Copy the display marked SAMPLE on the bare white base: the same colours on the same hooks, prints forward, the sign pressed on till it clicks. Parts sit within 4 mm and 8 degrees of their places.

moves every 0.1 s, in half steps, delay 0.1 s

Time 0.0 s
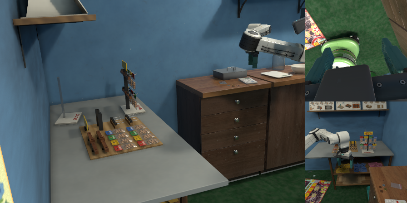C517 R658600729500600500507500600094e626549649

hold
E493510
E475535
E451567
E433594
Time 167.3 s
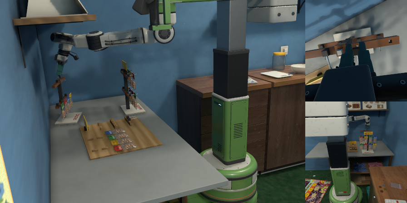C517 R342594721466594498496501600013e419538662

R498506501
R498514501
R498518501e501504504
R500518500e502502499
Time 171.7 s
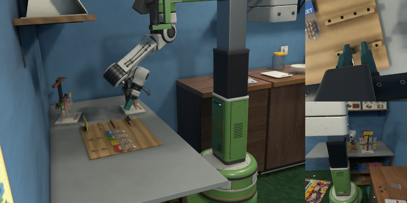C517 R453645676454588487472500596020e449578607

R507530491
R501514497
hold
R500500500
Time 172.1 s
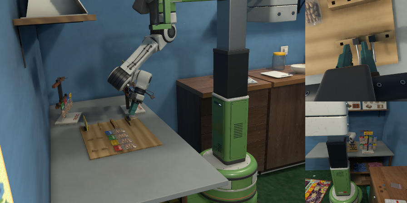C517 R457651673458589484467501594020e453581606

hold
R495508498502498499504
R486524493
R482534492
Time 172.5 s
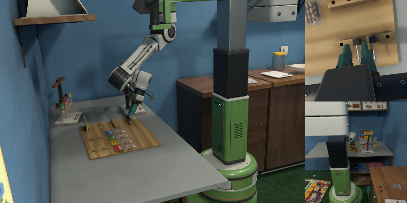C517 R456653673459590485466500594020e453581606

R483536494
R488526496e497498499
R494512496
hold
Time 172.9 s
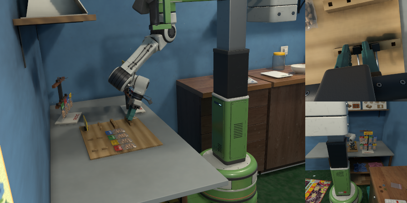C517 R453659672459590485466500594024e454581605

R500498500
hold
R500500500500500500484
R500500500
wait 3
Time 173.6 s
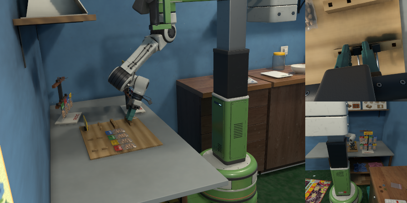C517 R453659672459590485466500594024e454581605

hold
hold
hold
R500488500
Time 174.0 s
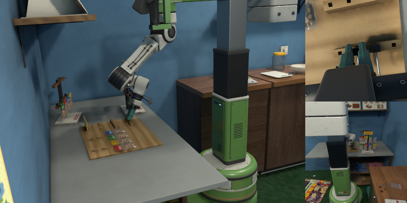C517 R453659672459590485466500594013e454581605

R500468500
R486448508
R461438520500498500500e477478507
R441434530e467474515
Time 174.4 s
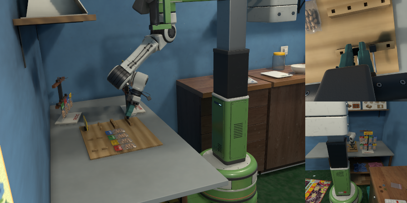C517 R451651673459590485466500594013e453579604

R427430534e464472519
R424428535e463472521
R424428537500498500500e463472526
R424426537e462468528
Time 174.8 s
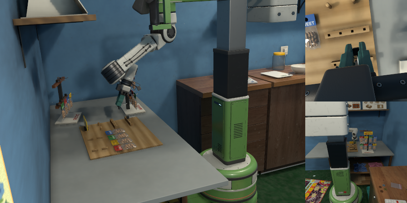C517 R436636680459590484465501594013e446573608

R422426538501498502500e461464531
R422428536e451442535
R424428537e448426536
R423428540500500500500e456434539
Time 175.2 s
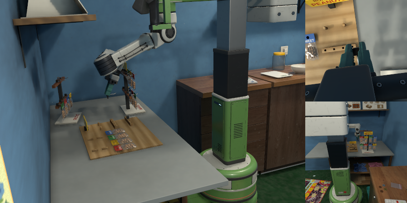C517 R419621688459590484464500593013e436564614

R422432542e466450538
R419438545500504500500e471460540
R417444551501508502500e472460544
R417448555501510502500e473460545
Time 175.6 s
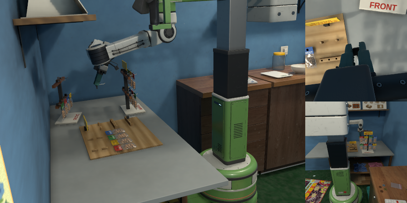C517 R402607697460590484465501594013e428552623

R416454560501514502500e475464551
R415460562500516500500
R413464563501516502500
R411470564501516502500
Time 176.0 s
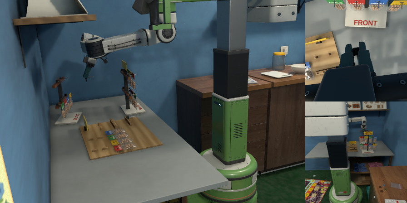C517 R384597710459590488475501597013e423544634

R410472564501516502500
R409476563501514502500
R408480561499514503500
R407482559499514503500
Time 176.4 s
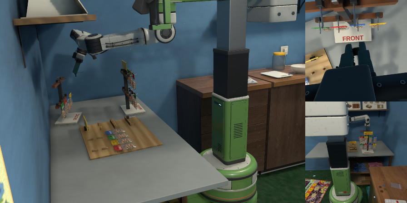C517 R365592724457590493485501599013e419541649

R405482560501512502500
R413488552501510502500
R425498545499510503500
R447510530
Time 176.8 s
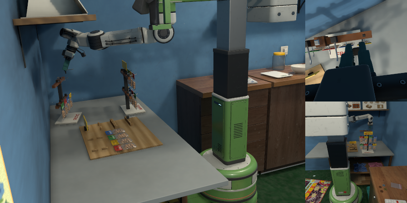C517 R346588736457590496494501600013e419538668

R474526515
R493528503501502502500
hold
hold
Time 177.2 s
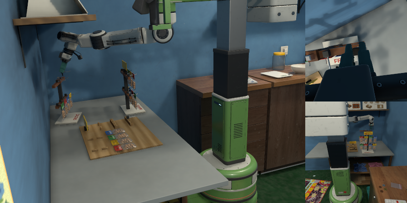C517 R341593739456590497496501600013e421539678

R500500500
hold
hold
R500504500
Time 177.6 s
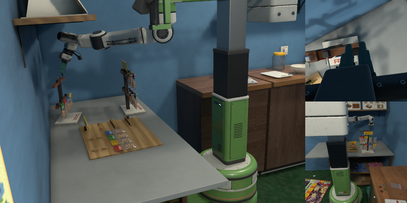C517 R340593739456590497496501600013e421539678

R498510501
R498512501
R500512500
R502512499
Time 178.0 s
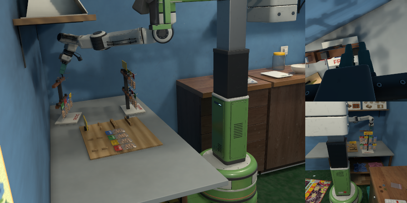C517 R340595739456590497496501600013e421540679

R500516500500498500500
R500518500497498499500
R502522499
hold
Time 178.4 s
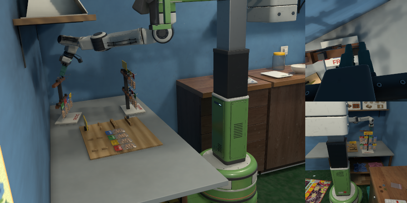C517 R340599739457590496495502600013e421541680

R500502500
hold
hold
hold
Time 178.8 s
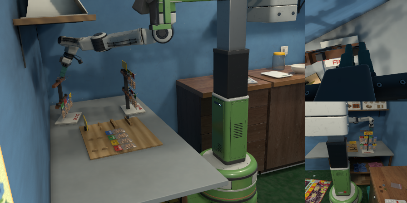C517 R340600739457590496495502600013e422542680

R500498500500500500511
hold
hold
hold
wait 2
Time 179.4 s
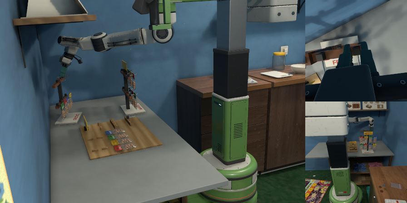C517 R340599739457590496495502600023e422542681

R502496499
R511480500
R522464495500496500500e493478471
R540462471502486499500e487482441
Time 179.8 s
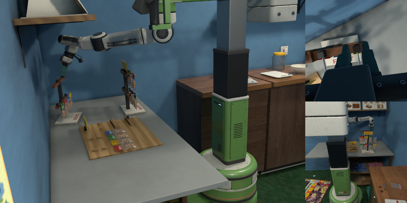C517 R342597739457590496495502600024e421541679

R557474445501476497500
R571482424503468497500
R579488417502462495500
R582488413500460496500e501502416
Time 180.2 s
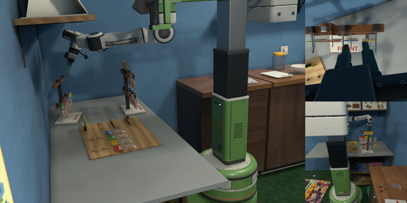C517 R354591727459590490477500597024e419540663

R582490415500462496500e505498416
R584498414501466497500
R586512418501474497500
R583532432501490502500
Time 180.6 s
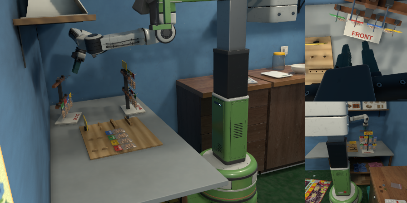C517 R372590709464591481453500588024e420541644

R579552444500504504500e526538425
R576570459499516507500e528538430
R572580469499524509500e531542438
R575582476499526507500e532546446
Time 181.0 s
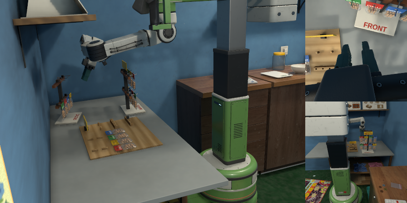C517 R388603698458589483458498591024e425548628

R577576478499522503500e531544455
R586572478501514497500e532542461
R592568476501508493500e531542466
R596562476502502488500e532542472
